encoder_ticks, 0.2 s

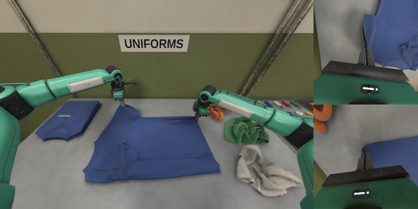R joints 74 48 -78 98 75 -87 -44, 626 -269 861, 11 1 -99, -99 -5 -11, 3. L joints 95 39 -94 90 -88 88 -31, 656 218 949, 4 1 -100, -99 -15 -4, 4. Torso joints 581. Base. Head 0 40. Camera 141 0 1381, 76 0 -65, 0 -100 0
2886,2598,1161,3168,2896,1061,1547,3,3126,2493,976,3066,1041,3048,1694,4,581,0,0,2048,2048,2502

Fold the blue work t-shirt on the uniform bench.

2882,2618,1163,3209,2875,1074,1569,6,3138,2522,983,3136,1039,3054,1717,6,581,0,0,2048,2048,2502
